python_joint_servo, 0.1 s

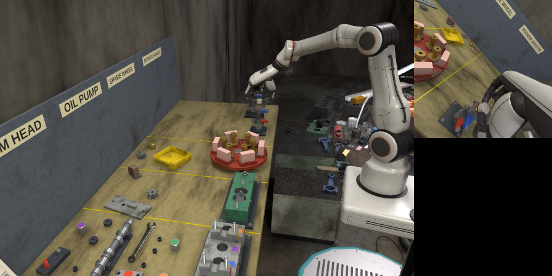R joints 38 15 95 21 53 -90, 613 -312 159, 4 -15 -99, 97 26 0, 12, tips 24 44 154, 26 90 157, 9 64 89, -14 60 80, -31 59 72. Torso joints 464. Camera 247 1145 737, 37 -81 -46, -92 -39 -4
arm.servo_j([0.666, 0.269, 1.652, 0.370, 0.921, -1.570])
arm.gripper.move(0.012)
arm.move_thumb(0.024, 0.044, 0.154)
arm.move_index(0.026, 0.090, 0.157)
arm.move_middle(0.009, 0.064, 0.089)
arm.move_ring(-0.014, 0.060, 0.080)
arm.move_little(-0.031, 0.059, 0.072)
torso.move(0.464)

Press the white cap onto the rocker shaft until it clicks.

arm.servo_j([0.666, 0.268, 1.651, 0.369, 0.922, -1.569])
arm.gripper.move(0.013)
arm.move_thumb(0.024, 0.042, 0.154)
arm.move_index(0.026, 0.091, 0.157)
arm.move_middle(0.009, 0.063, 0.090)
arm.move_little(-0.030, 0.059, 0.073)
